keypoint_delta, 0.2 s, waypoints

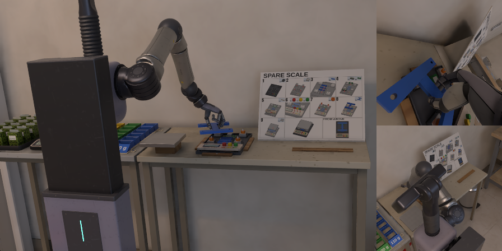R 74 488 1825, 0 100 0, 100 0 6, 22, tips 13 23 104, 19 57 105, 5 57 105, -8 36 47. Base. Camera 550, -2 25 97, 100 8 0

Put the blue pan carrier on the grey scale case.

R529501480515500508485500494t501512497i499494499m500494498r500500500 B500500500
